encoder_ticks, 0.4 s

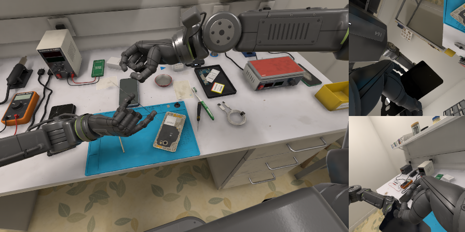R joints 113 56 -107 123 132 -19 41, 422 -9 272, -38 81 -45, 90 43 0, 9, tips 14 24 90, 15 55 91, 5 37 62, -9 34 55, -18 33 50. L joints 79 49 -104 117 30 43 -55, 399 -24 197, 46 -84 29, 88 46 -6, 49, tips 13 3 104, 13 -80 105, 5 -37 55, -9 -35 49, -18 -34 44. Torso joints 594. Base. Head -17 52. Camera 125 -22 497, 59 -18 -79, -29 -96 0
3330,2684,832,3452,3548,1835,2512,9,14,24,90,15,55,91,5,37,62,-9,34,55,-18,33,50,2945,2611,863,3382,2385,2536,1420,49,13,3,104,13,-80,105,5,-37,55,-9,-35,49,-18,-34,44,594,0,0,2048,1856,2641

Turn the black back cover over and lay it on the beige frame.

3330,2684,832,3453,3547,1835,2512,10,14,24,90,15,55,91,5,37,63,-9,34,55,-18,33,49,2931,2583,881,3337,2346,2616,1387,34,13,-7,106,13,-71,106,5,-37,55,-9,-35,49,-18,-34,44,594,0,0,2048,1855,2641
